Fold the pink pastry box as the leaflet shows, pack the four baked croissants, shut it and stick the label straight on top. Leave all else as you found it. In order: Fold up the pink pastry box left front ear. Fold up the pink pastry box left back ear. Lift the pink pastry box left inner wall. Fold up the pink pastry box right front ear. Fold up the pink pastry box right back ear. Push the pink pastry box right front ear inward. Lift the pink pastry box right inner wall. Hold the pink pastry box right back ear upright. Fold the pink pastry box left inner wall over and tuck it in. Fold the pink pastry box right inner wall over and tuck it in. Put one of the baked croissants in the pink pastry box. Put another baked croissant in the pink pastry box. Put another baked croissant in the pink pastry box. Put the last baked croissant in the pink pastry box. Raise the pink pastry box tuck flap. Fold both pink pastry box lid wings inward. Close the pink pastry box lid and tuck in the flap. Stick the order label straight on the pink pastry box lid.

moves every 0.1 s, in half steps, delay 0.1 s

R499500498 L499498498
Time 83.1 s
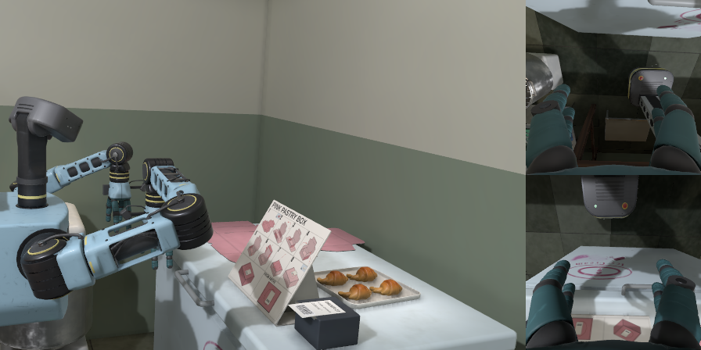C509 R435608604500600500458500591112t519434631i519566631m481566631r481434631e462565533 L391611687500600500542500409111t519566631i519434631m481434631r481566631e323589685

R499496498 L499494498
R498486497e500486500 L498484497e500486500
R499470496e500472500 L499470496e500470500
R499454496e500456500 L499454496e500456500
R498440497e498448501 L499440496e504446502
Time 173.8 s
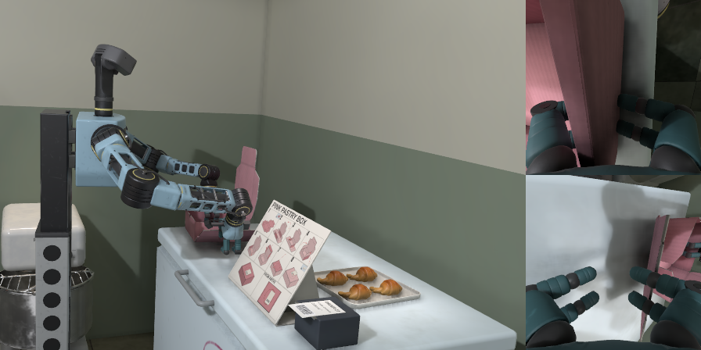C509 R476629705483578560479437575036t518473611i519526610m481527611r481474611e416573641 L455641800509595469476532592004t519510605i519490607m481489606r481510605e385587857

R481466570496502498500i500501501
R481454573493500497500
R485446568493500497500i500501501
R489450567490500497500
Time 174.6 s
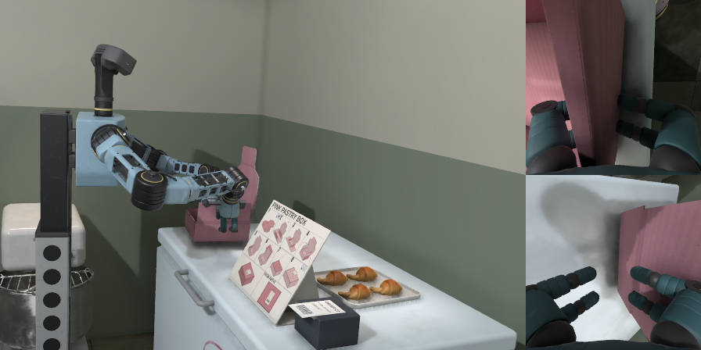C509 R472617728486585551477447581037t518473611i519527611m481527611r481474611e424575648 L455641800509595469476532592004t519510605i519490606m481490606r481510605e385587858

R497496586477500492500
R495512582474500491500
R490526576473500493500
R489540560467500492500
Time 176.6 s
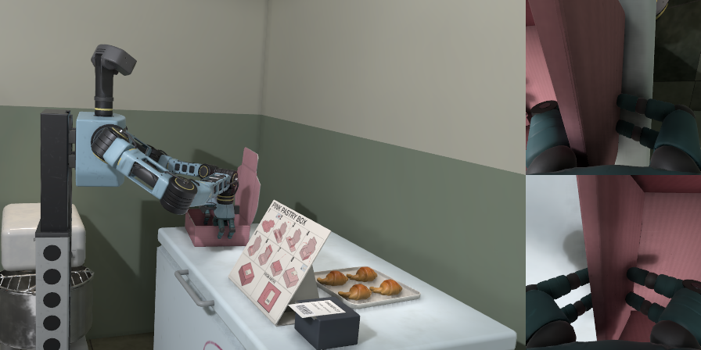C509 R471638745501600500473500596028t519477609i519522608m481522609r481477609e439583676 L455641800509595470475532592004t519510605i519490607m481489607r481510605e385587857

R503518480500500500500
R502508486507500503500t500503500i500497500m500498499r500503499
R502506489510500503500t500503500i500495499m500497499r500503499
R501506492510498503500t500503499m500496498r500503499
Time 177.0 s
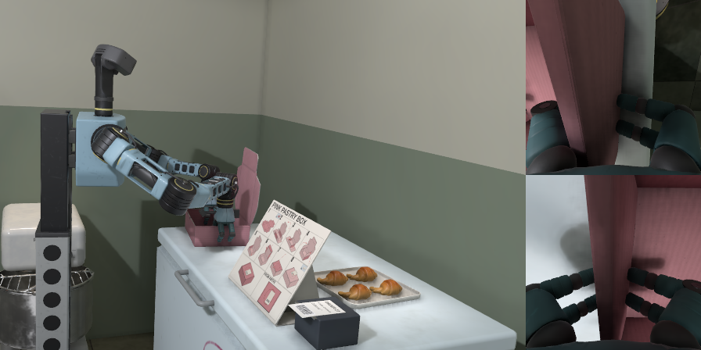C509 R471639744500600501473500596026t519480608i519522607m481522608r481480607e438584675 L455641800509595469475532592004t519510605i519490607m481489607r481510605e385587857

R501506492511500505500i500494498m500495498r500503499
R501504492511500505500i500493498m500495498
R501504492t500501499i500493498m500495498r500503499
Rt500502499i500493497m500494497
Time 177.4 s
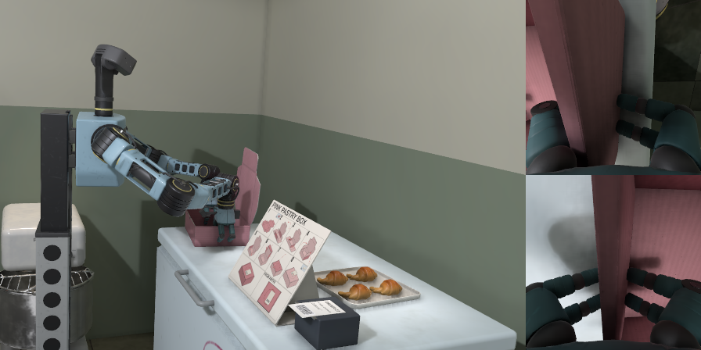C509 R471639744498600506473494596023t519482607i519520607m481520607r481483606e437584673 L455641800509595470475532592004t519510605i519490607m481489607r481510605e385587857

Ri500492497r500503498
R500500497500500500500t500502498i500492496m500493496r500503498 L500500497500500500500
Rt500502498i500491496r500504497
R500500497t500502498i500491495m500492495
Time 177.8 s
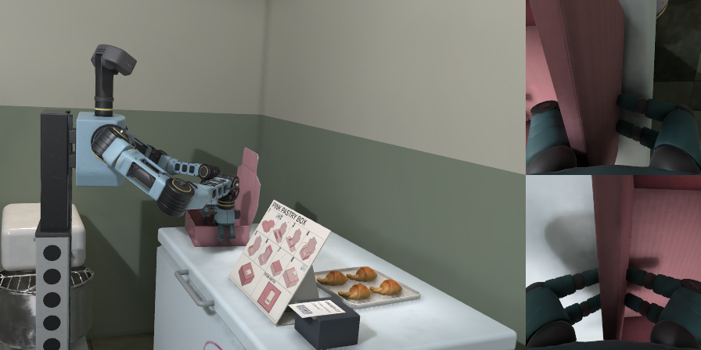C509 R471639744498600507474493596020t519483607i519519607m481519607r481483606e437584672 L455641800508595470475531592004t519510605i519490607m481489607r481510605e386587857

Rt500503498i500491496m500493496r500506497
Rm500493496r500507496
Rt500504497i500491495 L497500502
R497506495508498501500m500492495r500508495
R496512491515498504500t500505497i500490494r500509495
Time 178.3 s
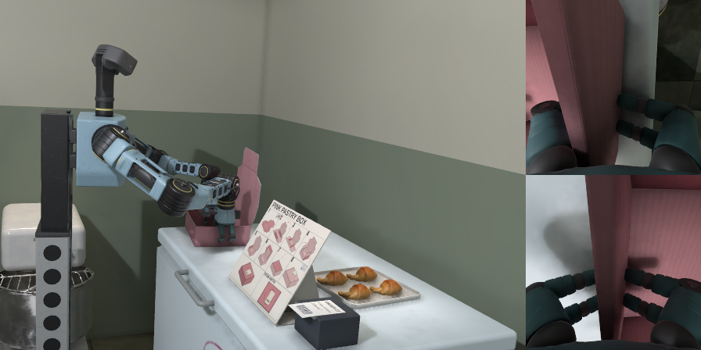C509 R471639744498600507474493596019t519483607i519518607m481518607r481483606e437584672 L455641800508595470475531592004t519510605i519490607m481489607r481510605e386587857

R496512488526498509500t500505496m500491494r500509494
R497508490534498510500i500489493
R497506492540498511500i500488492m500490493r500509495
R497504492543498511500t500505496i500487492m500489493 Lm500514488r500487488
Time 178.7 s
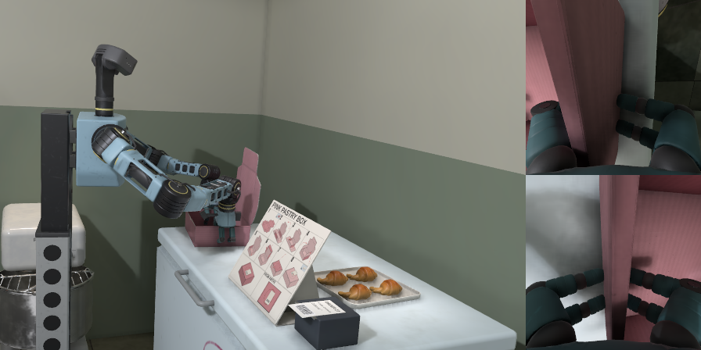C509 R471640744494598521473479594018t519484607i519519607m481518607r481485604e435585668 L455641800508595470475531592004t519510605i519490607m481489607r481510605e386587857

R497500492544498513500i500486490m500488491r500508497
R497498495544498513500i500484489m500487491
R498496497544498513500t500504496i500484488m500487490
R497494500543500511500m500488490r500507498
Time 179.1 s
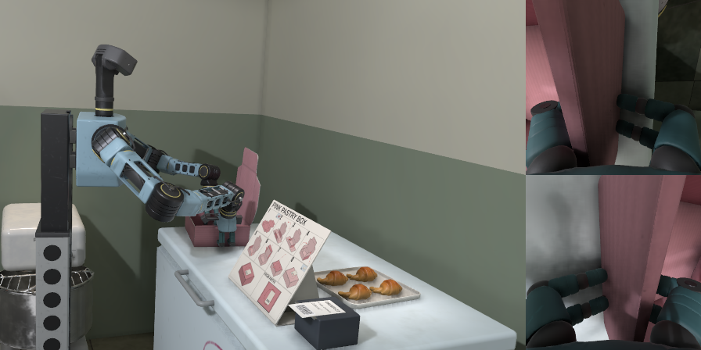C509 R471639744487589544476454585012t519487606i519515607m481514606r481487603e429586661 L455641800508595470476531592004t519510605i519490607m481489607r481510605e385587857

R498500501533500508500t500504495m500490491
R497506500i500491491m500493494
R499514498508498501500i500490489m500492492r500507498
R499522498502498499500i500489489
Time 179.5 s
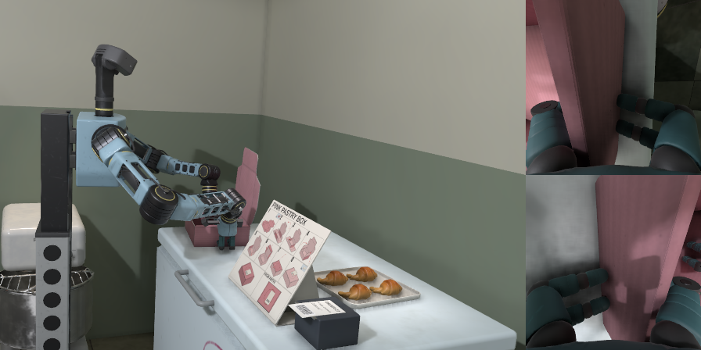C509 R471639745485582555478443579010t519487606i519513607m481513606r481488602e426587659 L455641800508595470476531592004t519510605i519490607m481489607r481510605e385587857

R497524500494498499500m500491491r500506499
R499524498488498497500r500507496
R499526498483498497500
R499526498480496497500r500506497
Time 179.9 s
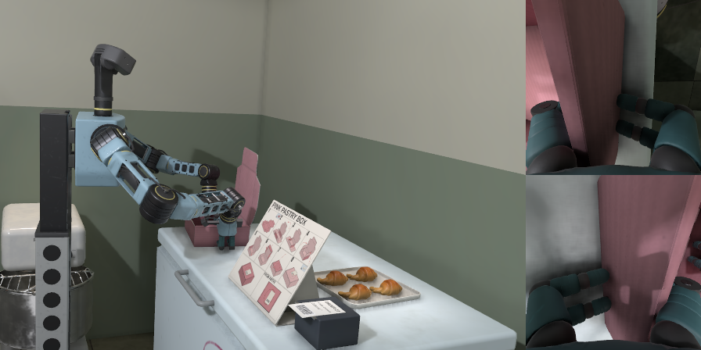C509 R471640744487585551477447582009t519488606i519514607m481514606r481490602e427587659 L454641800508595470475531592004t519510605i519490607m481489607r481510605e386587857

R499528498478496496500m500490491
R499530498478496496500
R499530498478496496500i500489491m500491493
R498530497479496495500i500490492
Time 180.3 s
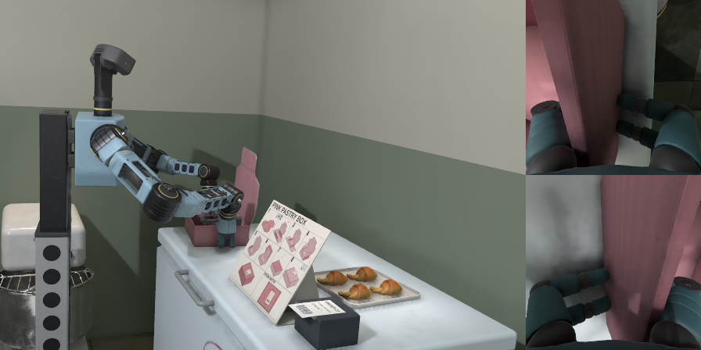C509 R471641744490591540476459588008t519489606i519512604m481512604r481490602e429586662 L454641800508595470475531592004t519510605i519490607m481489607r481510605e386587857

R498524497484496499500
R498514497i500491494
Rm500493496
hold
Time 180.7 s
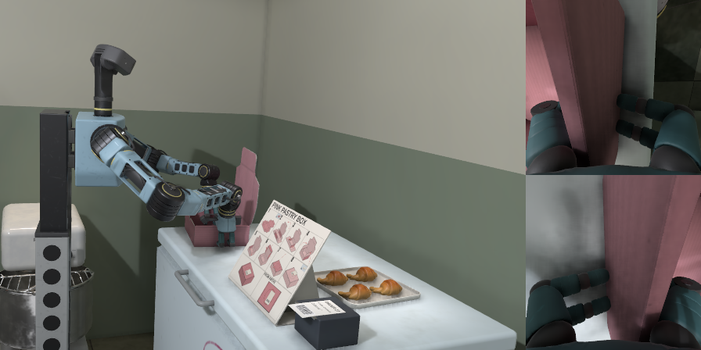C509 R471641744492595531474468591007t519488606i519512603m481511603r481489602e431586664 L454641800508595470475531592004t519510605i519490607m481489607r481510605e386587857

R498512497501498502500 Lt500492495m500514487
hold
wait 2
R498508497515498507500 L501498502485500496500
R498504497527498510500 L503496500473500493500
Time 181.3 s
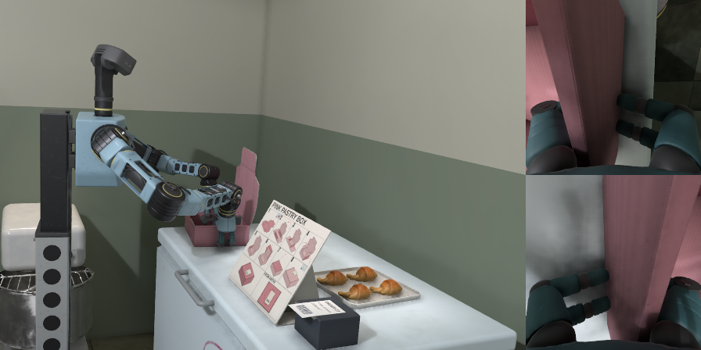C509 R471641744492595531474468591007t519488606i519512603m481511603r481489602e431586664 L454641800508595470475531592004t519510605i519490607m481489607r481510605e386587857

R498500497535498512500 L503492500463498490500
R498496497540498511500m500493495 L500490500459498488500
R498492497541496512500i500491493r500507496 L500490500456498487500i500515486m500515485r500486487
R499490496544496513500i500490492m500492493 L500488500453498487500
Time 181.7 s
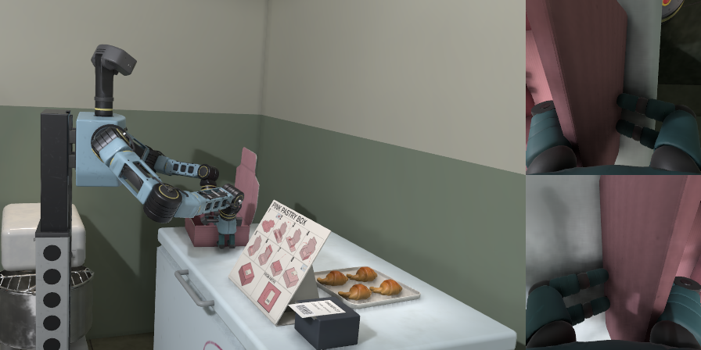C509 R471641744488589544476454586009t519487606i519512605m481512604r481488602e429587661 L455640799511590457477544587006t519511606i519489609m481488608r481511606e381589859

R499488496544498513500i500490490 L501488502450498485500
R498488494544498513500m500491491 L500490503450496485500
R497500495533500508500i500489488 L500500503
R498512497520498503500i500488487m500490489e490506497 L500510503475498493500i500516483m500516481r500483485
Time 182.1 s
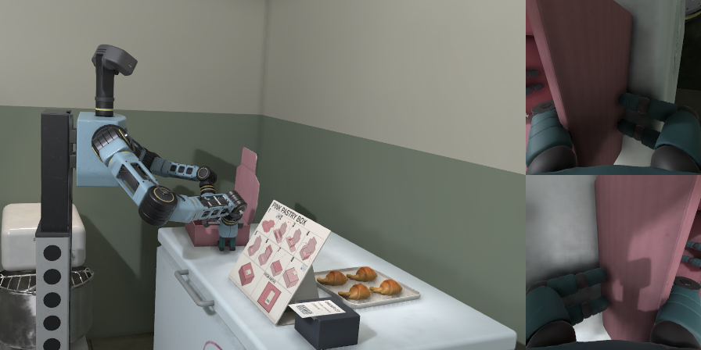C509 R471639745482576562479435573012t519485606i519514607m481513607r481487603e425588658 L455639799517577439479563574009t519514607i519488610m481487610r481513606e374591861

R499520496502500499500i500487486m500489488 L500518503494498499500i500517482m500517480r500484487
R499524496488498497500m500489487 L498522504508498504500
R499526496479498495500 L498526504518498504500r500486490
R499526496474498491500 L498528504522498506500t500489492m500517482r500487492
